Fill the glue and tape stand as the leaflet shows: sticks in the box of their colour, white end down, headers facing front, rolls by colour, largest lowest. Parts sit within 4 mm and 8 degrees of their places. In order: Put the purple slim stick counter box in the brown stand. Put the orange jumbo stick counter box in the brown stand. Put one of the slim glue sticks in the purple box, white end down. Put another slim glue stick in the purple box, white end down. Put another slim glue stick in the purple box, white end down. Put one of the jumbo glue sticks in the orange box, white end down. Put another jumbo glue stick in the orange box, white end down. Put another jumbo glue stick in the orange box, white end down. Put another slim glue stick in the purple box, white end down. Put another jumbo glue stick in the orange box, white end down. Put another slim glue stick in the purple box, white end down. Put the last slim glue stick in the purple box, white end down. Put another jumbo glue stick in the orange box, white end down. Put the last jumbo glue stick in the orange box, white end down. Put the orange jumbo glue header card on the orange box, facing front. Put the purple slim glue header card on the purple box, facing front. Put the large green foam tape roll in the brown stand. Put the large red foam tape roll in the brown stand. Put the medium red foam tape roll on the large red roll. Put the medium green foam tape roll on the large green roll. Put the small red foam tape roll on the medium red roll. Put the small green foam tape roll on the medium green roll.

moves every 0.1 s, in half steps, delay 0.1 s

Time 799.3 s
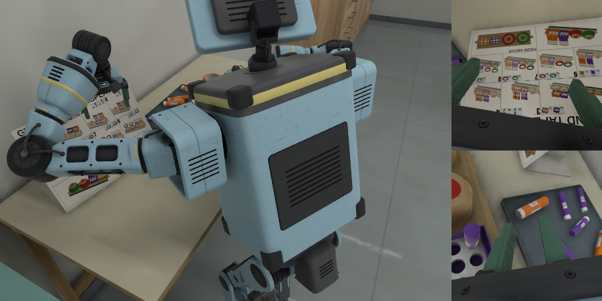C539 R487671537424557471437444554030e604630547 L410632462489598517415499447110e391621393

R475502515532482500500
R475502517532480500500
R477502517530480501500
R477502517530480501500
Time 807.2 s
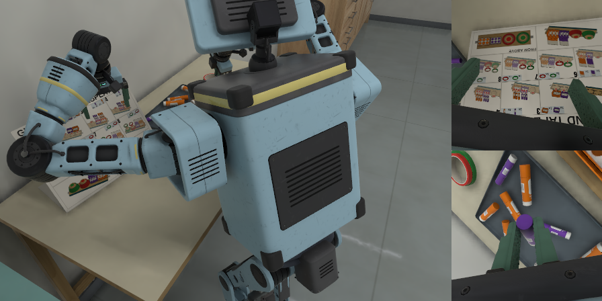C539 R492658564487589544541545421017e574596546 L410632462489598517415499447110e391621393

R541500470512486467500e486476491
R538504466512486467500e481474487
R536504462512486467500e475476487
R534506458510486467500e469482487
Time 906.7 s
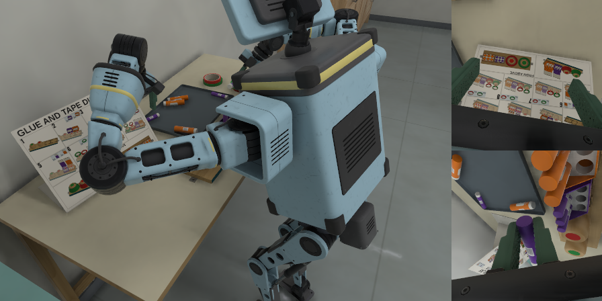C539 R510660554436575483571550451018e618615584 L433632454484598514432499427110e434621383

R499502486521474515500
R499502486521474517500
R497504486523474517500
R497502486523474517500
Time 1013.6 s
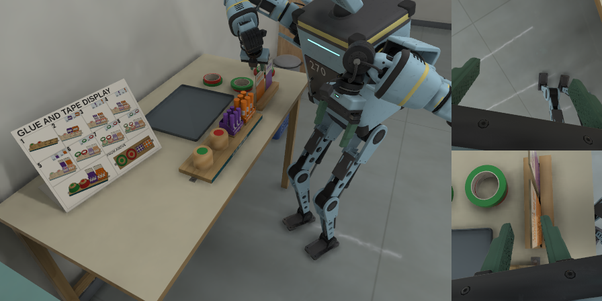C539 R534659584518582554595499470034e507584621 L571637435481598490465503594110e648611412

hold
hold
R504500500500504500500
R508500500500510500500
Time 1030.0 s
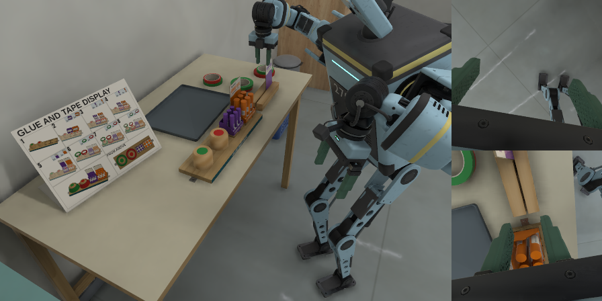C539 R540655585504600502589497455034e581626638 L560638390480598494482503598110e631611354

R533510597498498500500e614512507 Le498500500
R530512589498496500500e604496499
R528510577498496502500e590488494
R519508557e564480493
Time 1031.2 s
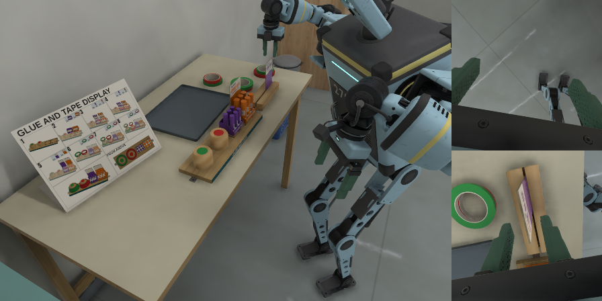C539 R549659612501600499591498458034e616626639 L560637390480598494482503598110e631611354

R506538494500502500500e520472497
R504540496e516474497
R502534500
R502528500
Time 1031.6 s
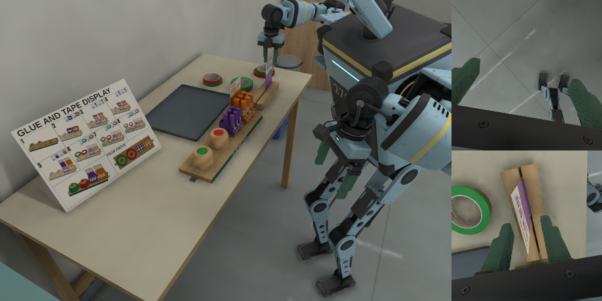C539 R550667611502600500590498456034e620621639 L560637390480598494482503598110e631611354

R500516500
hold
hold
R500500500500500500497
hold
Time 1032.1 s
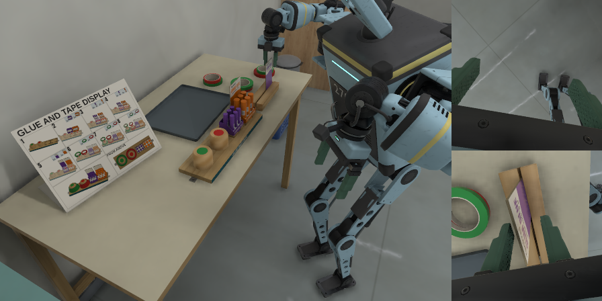C539 R550670611501600499590498456034e621620638 L560637390480598494482503598110e631611354

hold
R500500500500500500497
hold
R500498500500500500497
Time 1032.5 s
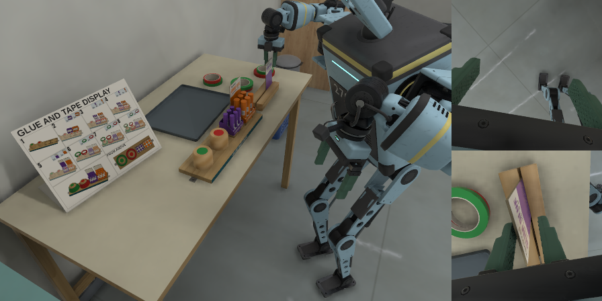C539 R550670611501600499590498456028e621620638 L560637390480598494482503598110e631611354

hold
R500500500500500500497
hold
R500500500500500500497
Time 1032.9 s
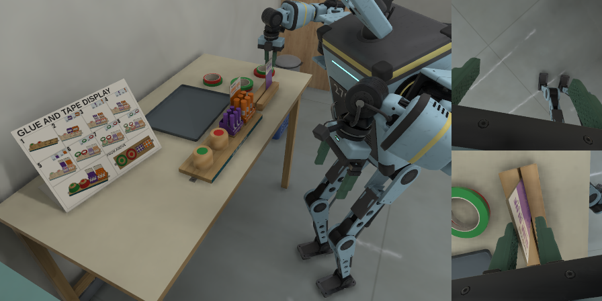C539 R550670611501600499590498456022e621620638 L560637390480598494482503598110e631611354

R500500500
R500500500500500500497
hold
R500500500500500500497
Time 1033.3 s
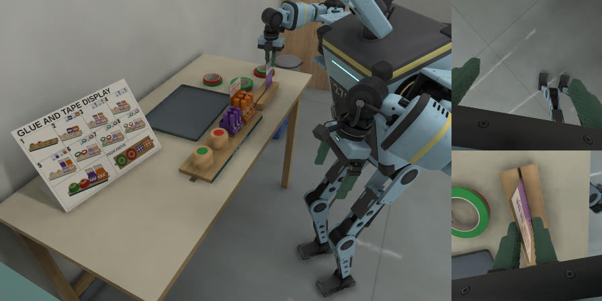C539 R550670611501600499590498456016e621620638 L560637390480598494482503598110e631611354

hold
R500500500500500500497
hold
R500500500500500500497
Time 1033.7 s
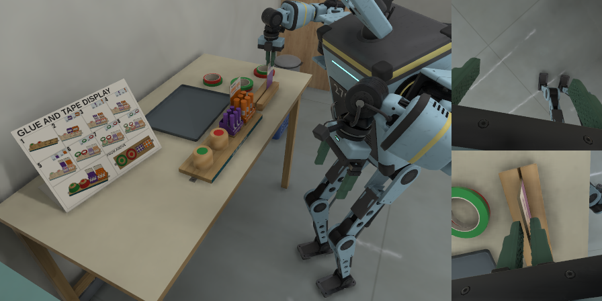C539 R550670611501600499590498456010e621620638 L560637390480598494482503598110e631611354

hold
R500500500500500500497
hold
hold
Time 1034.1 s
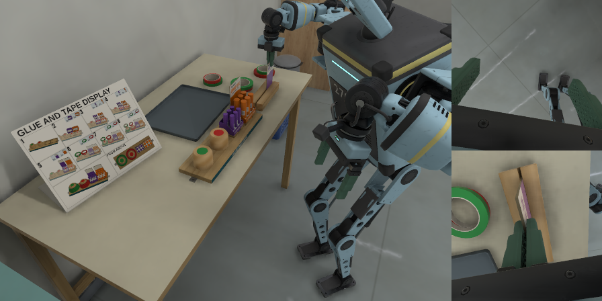C539 R550670611501600499590498456002e621620638 L560637390480598494482503598110e631611354

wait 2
R500480500500500500507
R498458500
R496438498e490478502
R488428497e482456503
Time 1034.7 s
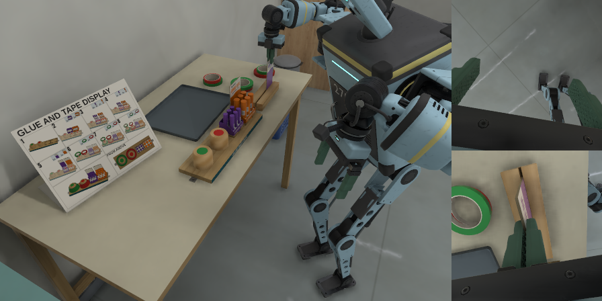C539 R550665611501600500590499456002e620620639 L560637390480598494482503598110e631611354

R456438492e446452507
R421456486500502498500e408460510
R403470477e382482508
R398478469502502500500e374508502
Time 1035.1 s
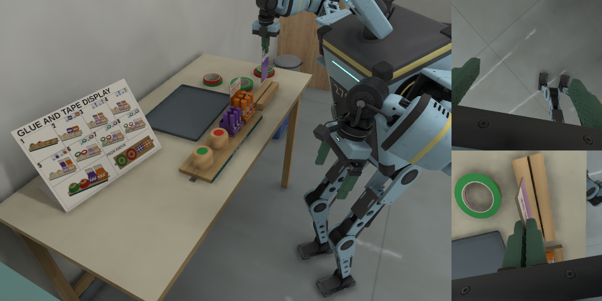C539 R541652610502600500590498456002e609610640 L560637390480598494482503598110e631611354

R400484461504502500500
R404484452
R407488444504500500500
R413492438504500500500
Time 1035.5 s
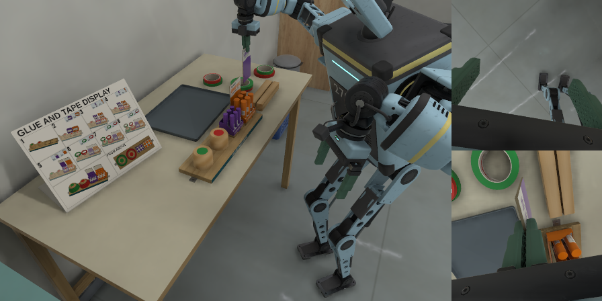C539 R519647602503600502589498455002e580614638 L560637390480598494482503598110e631611354

R421496430504502500500e388528451
R426496421504502500500e399508445
R434496413504500500500e409494440
R444498409504500502500e421484440
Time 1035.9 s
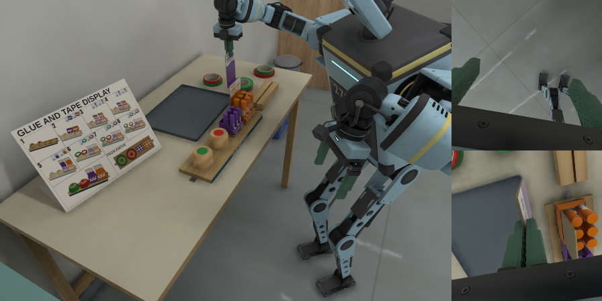C539 R501646587504600504589498454002e554620627 L560637390480598494482503598110e631611354

R453502404504500502500e431476439
R461500400504502500500e439466437
R471498395e445454433
R481500395502500500500e453454432
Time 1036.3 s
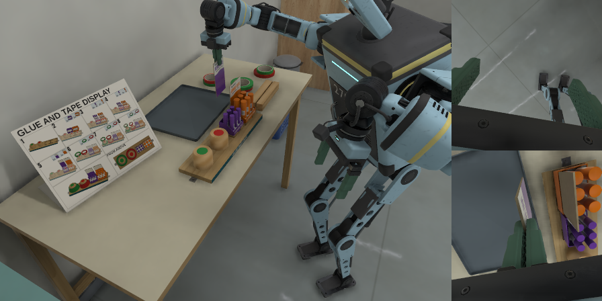C539 R490645566505600508588499453002e538615613 L560637390480598494482503598110e631611354

R491500394502500500500e459460432
R499502396502500500500e463464430
R518510407e471482443
R533514426e482492463
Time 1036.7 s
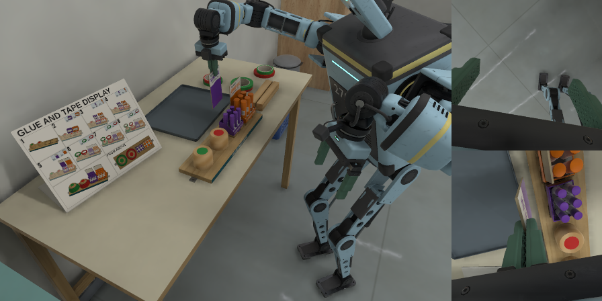C539 R488645542506599510588500453002e528605597 L560638390480598494482503598110e631611354

R538518454500500500500e491502482
R533514476
R518510491
hold
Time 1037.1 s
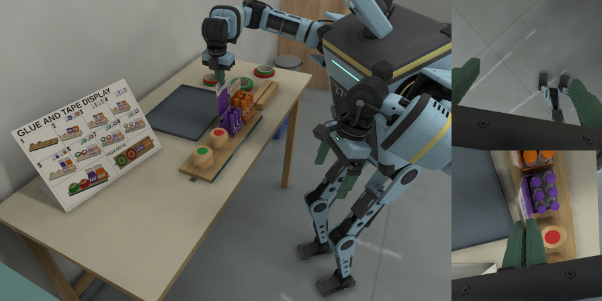C539 R495649531505599511588500453002e526605592 L560637390480598494482503598110e631611354

R500500500
hold
R500500500
R502506500
R504512500
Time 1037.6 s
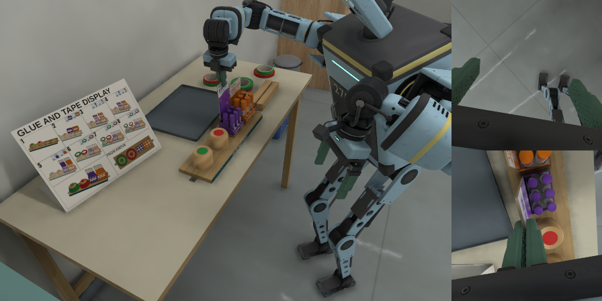C539 R496649531506599510588500453002e526605592 L560637390480598494482503598110e631611354

R502514500
R500510498
R496506496
R494504496
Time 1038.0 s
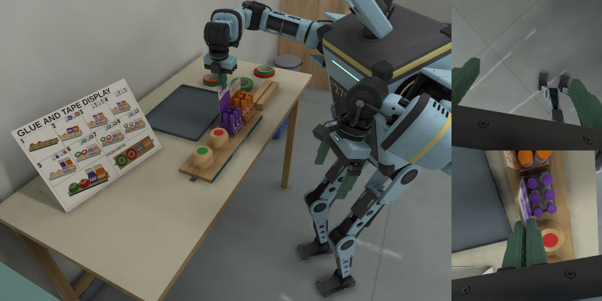C539 R496652531506599510588500453002e526607593 L560637390480598494482503598110e631611354

R496508500498500500500
R500510506494500502500
R505512512490500504500
R507512512490500504500
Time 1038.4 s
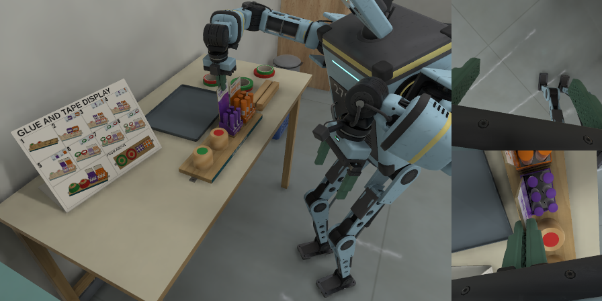C539 R495653531505600509588500453002e526608594 L560637390480598494482503598110e631611354

R507514512492500504500
R504516510494500504500
R504510506496500502500
hold
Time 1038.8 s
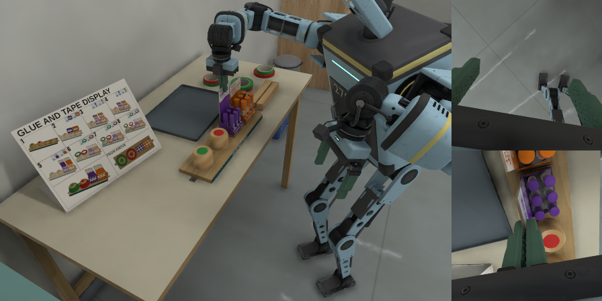C539 R497656533501600502588500453002e529610600 L560637390480598494482503598110e631611354

R500500500
hold
R500502500
R500510500
R500520502
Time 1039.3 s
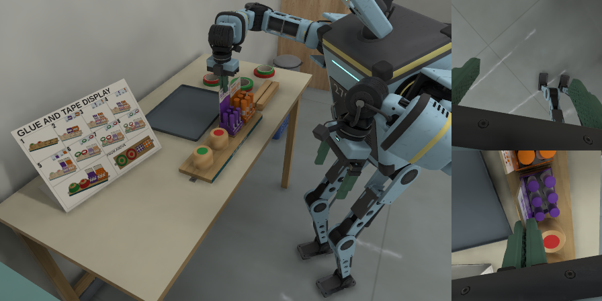C539 R497657533501600502588500453002e529610600 L560637390480598494482503598110e631611354

R500526502498500498500
R500526502
R498522500498500498500
R498516500
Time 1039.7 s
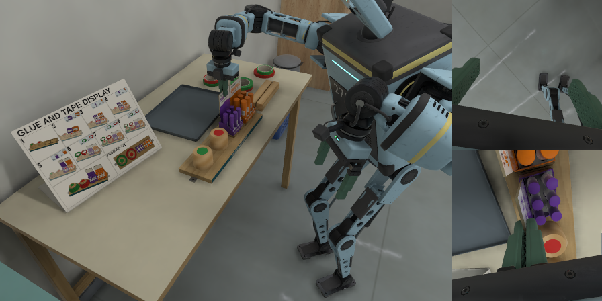C539 R497662534502600501588499453002e529613601 L560637390480598494482503598110e631611354

R498510500500500498500
R500506500500500498512
hold
hold
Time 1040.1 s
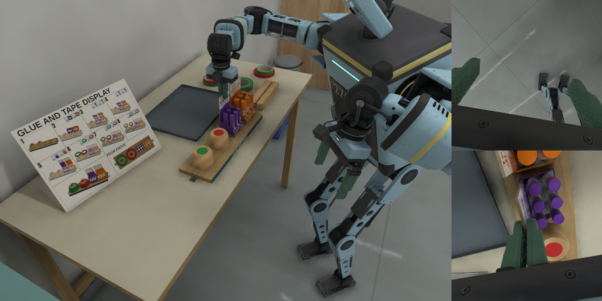C539 R496665534503600500588497453011e529614601 L560637390480598494482503598110e631611354

hold
hold
hold
hold
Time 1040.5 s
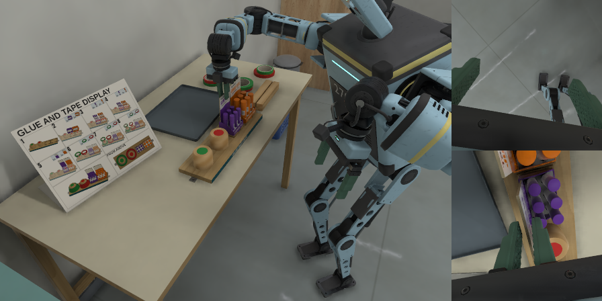C539 R496665534503600500588497453014e529614601 L560637390480598494482503598110e631611354

R500480500
R500460502e502478500
R500440504e504472502
R503434514500500500540e508474508
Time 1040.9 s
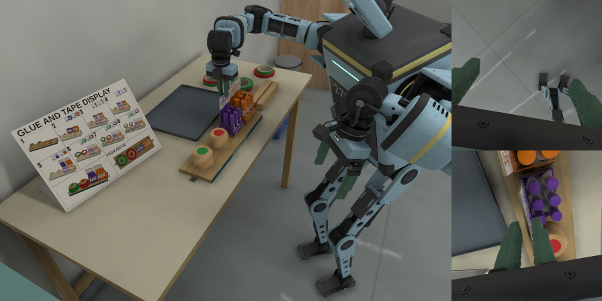C539 R496660534503600500588497453014e530612601 L560637390480598494482503598110e631611354

R510454548500496500540e526484535
R518480581500490500540
R523496599500488500540
R523498603500488502540
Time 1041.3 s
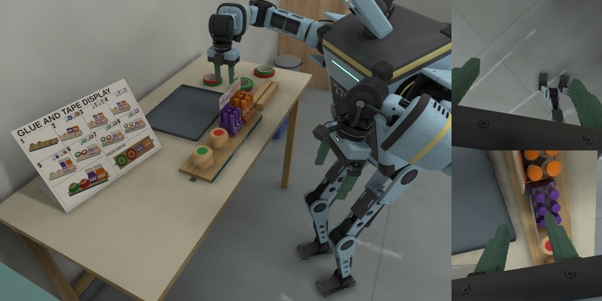C539 R499651543503600500590497456051e535609608 L560637390480598494482503598110e631611354

R525498601500488500540
R525500599500488500530
R523500599502488500500
R523502601502488500500
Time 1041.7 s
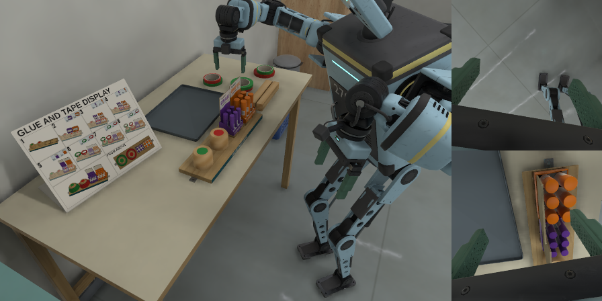C539 R504651566502600500594498465109e550613623 L560637390480598494482503598110e631611354

R525512599500488500500
R523524597500490500500
R520540591500490500500
R520554583500490500500
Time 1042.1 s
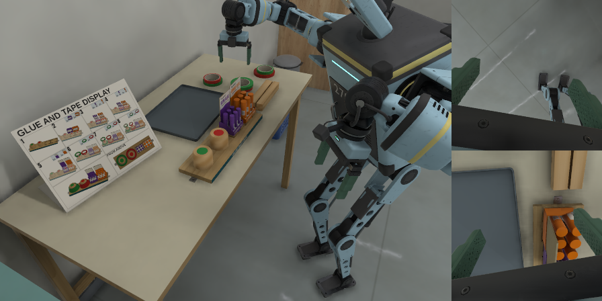C539 R509653587501600500596499473110e566618634 L560637390480598494482503598110e631611354

R518564577502490500500
R517572569502492500500e557518517
R517580563500492500500e549520514
R515582557500494502500e543516510
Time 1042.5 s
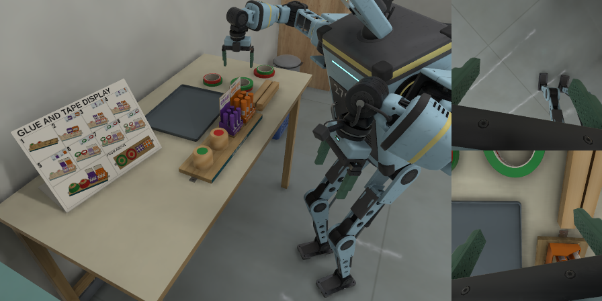C539 R513667604501600500598499480110e580622638 L560637390480598494482503598110e631611354

R510576550500494502500
R510570540
R507554530500496500500
R505534520
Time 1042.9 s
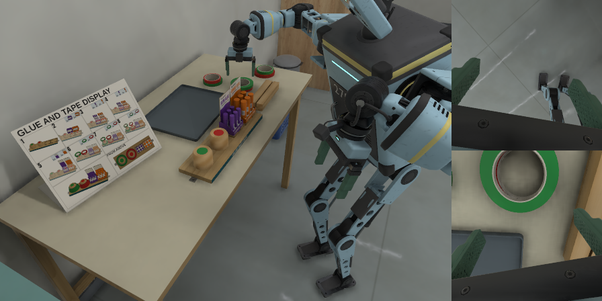C539 R516684615500600500599500485110e587624640 L560637390480598494482503598110e631611354

R502516510
R502506502
hold
hold
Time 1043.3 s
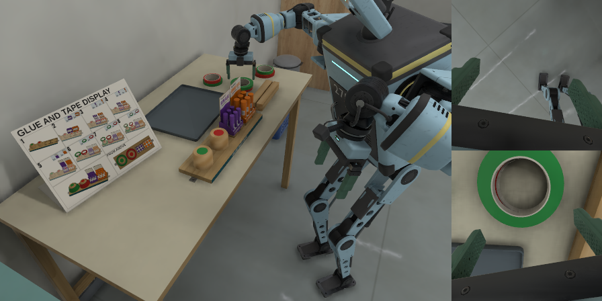C539 R516689618500600500599500486110e589623640 L560637390480598494482503598110e631611354

R500516498
R500536498502498500500
R500544500
R502546502
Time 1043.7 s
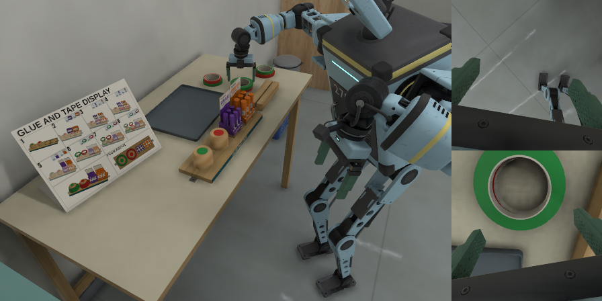C539 R516693618500600500599500486110e588623640 L560637390480598494482503598110e631611354

R502538506
R502528510
R500514508
hold
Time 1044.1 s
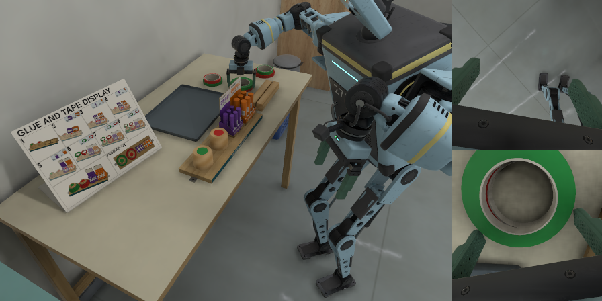C539 R517701619500600501599500486110e586623640 L560637390480598494482503598110e631611354

hold
R500500500500500500497
hold
hold
R500500500500500500497
